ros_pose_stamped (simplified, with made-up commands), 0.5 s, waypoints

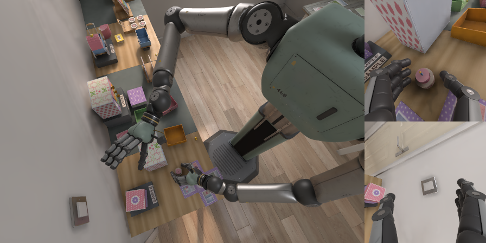R 642 -180 444, 86 46 -21, 33 -20 92, 126, tips 0 -75 145, 23 74 147, 0 74 147, -23 74 147. L 499 -110 30, 40 -71 -58, -91 -29 -29, 60, tips 0 40 145, 23 -38 147, 0 -38 147, -23 -38 147. Base. Camera 545 -3 1003, -22 -32 -92, -81 58 -1
right_pose: {position: {x: 0.6418, y: -0.1805, z: 0.4444}, orientation: {x: 0.506, y: 0.591, z: 0.585, w: 0.231}}
right_gripper: {position: 0.1261}
right_thumb: {thumb_x: 0.0000, thumb_y: -0.0753, thumb_z: 0.1451}
right_index: {index_x: 0.0230, index_y: 0.0737, index_z: 0.1467}
right_middle: {middle_x: 0.0000, middle_y: 0.0737, middle_z: 0.1467}
right_ring: {ring_x: -0.0230, ring_y: 0.0737, ring_z: 0.1467}
left_pose: {position: {x: 0.4994, y: -0.1101, z: 0.0303}, orientation: {x: 0.676, y: -0.576, z: 0.432, w: 0.157}}
left_gripper: {position: 0.0603}
left_thumb: {thumb_x: 0.0000, thumb_y: 0.0403, thumb_z: 0.1449}
left_index: {index_x: 0.0230, index_y: -0.0377, index_z: 0.1468}
left_middle: {middle_x: 0.0000, middle_y: -0.0377, middle_z: 0.1468}
left_ring: {ring_x: -0.0230, ring_y: -0.0377, ring_z: 0.1468}
base: {forward: 0.0000, left: 0.0000, turn_left: 0.000}

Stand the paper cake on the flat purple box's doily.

right_pose: {position: {x: 0.6410, y: -0.1797, z: 0.4450}, orientation: {x: 0.506, y: 0.591, z: 0.585, w: 0.231}}
right_index: {index_x: 0.0230, index_y: 0.0736, index_z: 0.1468}
right_middle: {middle_x: 0.0000, middle_y: 0.0736, middle_z: 0.1468}
right_ring: {ring_x: -0.0230, ring_y: 0.0736, ring_z: 0.1468}
left_pose: {position: {x: 0.5004, y: -0.1105, z: 0.0289}, orientation: {x: 0.676, y: -0.576, z: 0.432, w: 0.156}}
left_gripper: {position: 0.0526}
left_thumb: {thumb_x: 0.0000, thumb_y: 0.0353, thumb_z: 0.1449}
left_index: {index_x: 0.0230, index_y: -0.0327, index_z: 0.1468}
left_middle: {middle_x: 0.0000, middle_y: -0.0327, middle_z: 0.1468}
left_ring: {ring_x: -0.0230, ring_y: -0.0327, ring_z: 0.1468}
